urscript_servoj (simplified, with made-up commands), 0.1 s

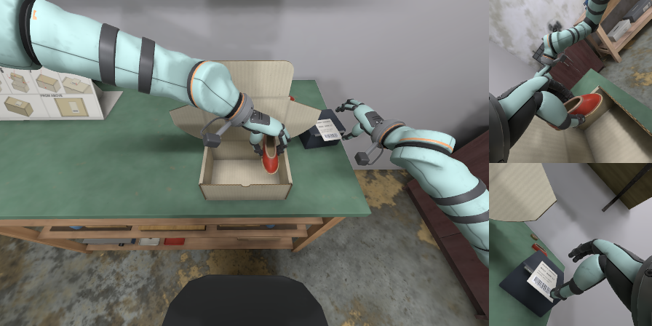R joints 23 57 -7 125 43 -58 52, 558 -272 953, 56 12 -82, 80 17 57, 67, tips 12 0 105, 18 79 106, 3 79 105. L joints 124 47 -108 108 -40 22 131, 439 -57 973, 0 -17 -99, -1 99 -17, 28, tips 14 -18 104, 18 -58 105, 3 -58 104. Torso joints 193. Base. Head 1 44. Camera 172 0 1301, 58 1 -82, 1 -100 0
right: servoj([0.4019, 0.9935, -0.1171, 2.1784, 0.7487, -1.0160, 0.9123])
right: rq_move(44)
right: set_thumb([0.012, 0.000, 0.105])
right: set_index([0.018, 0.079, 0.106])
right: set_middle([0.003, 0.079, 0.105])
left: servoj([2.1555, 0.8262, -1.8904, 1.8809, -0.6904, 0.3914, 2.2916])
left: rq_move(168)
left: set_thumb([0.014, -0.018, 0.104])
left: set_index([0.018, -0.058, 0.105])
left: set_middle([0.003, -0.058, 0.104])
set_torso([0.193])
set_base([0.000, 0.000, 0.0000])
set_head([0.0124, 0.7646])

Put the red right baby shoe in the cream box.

right: servoj([0.4029, 0.9931, -0.1179, 2.1771, 0.7488, -1.0157, 0.9118])
right: set_thumb([0.012, -0.001, 0.105])
right: set_index([0.018, 0.079, 0.105])
left: servoj([2.0968, 0.7880, -1.8885, 1.8299, -0.6960, 0.3807, 2.2587])
left: rq_move(213)
left: set_thumb([0.012, -0.028, 0.102])
left: set_index([0.017, -0.052, 0.104])
left: set_middle([0.003, -0.055, 0.103])
set_base([0.000, 0.000, 0.0001])
